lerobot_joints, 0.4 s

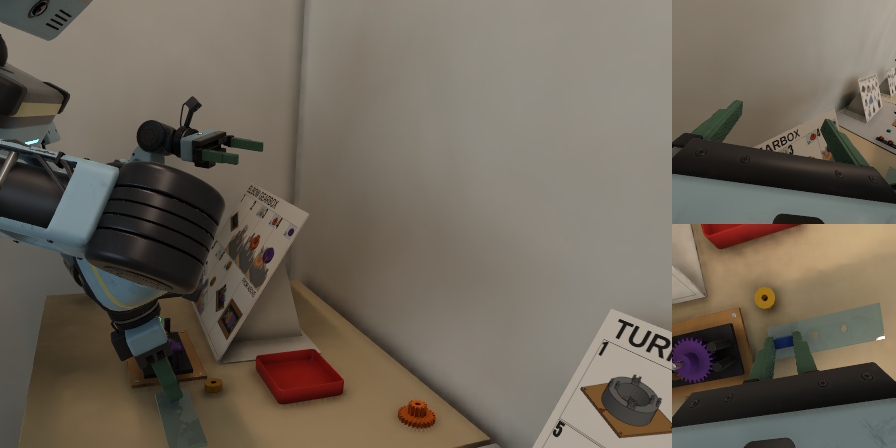R joints 110 31 -118 134 -138 77 -74, 372 -110 22, 37 5 -93, 14 -99 0, 25. L joints 47 18 18 134 59 -75 158, 515 264 348, 84 -53 -6, -54 -82 -18, 110. Torso joints 413. Base. Camera 367 -894 428, 29 94 -19, 96 -28 7
{"right_j1.pos": 110.5, "right_j2.pos": 31.3, "right_j3.pos": -117.9, "right_j4.pos": 133.8, "right_j5.pos": -138.0, "right_j6.pos": 77.0, "right_j7.pos": -74.0, "right_grip.pos": 23, "left_j1.pos": 47.5, "left_j2.pos": 18.3, "left_j3.pos": 18.0, "left_j4.pos": 134.3, "left_j5.pos": 58.8, "left_j6.pos": -75.3, "left_j7.pos": 158.5, "left_grip.pos": 100, "t1.pos": 413.3, "forward.pos": 0.0, "left.pos": 0.0, "turn_left.pos": 0.0}

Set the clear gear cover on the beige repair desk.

{"right_j1.pos": 110.4, "right_j2.pos": 31.3, "right_j3.pos": -117.9, "right_j4.pos": 133.8, "right_j5.pos": -138.1, "right_j6.pos": 77.0, "right_j7.pos": -74.0, "right_grip.pos": 34, "left_j1.pos": 47.5, "left_j2.pos": 18.2, "left_j3.pos": 18.0, "left_j4.pos": 134.3, "left_j5.pos": 58.8, "left_j6.pos": -75.3, "left_j7.pos": 158.4, "left_grip.pos": 100, "t1.pos": 413.3, "forward.pos": -0.1, "left.pos": 0.0, "turn_left.pos": 0.0}
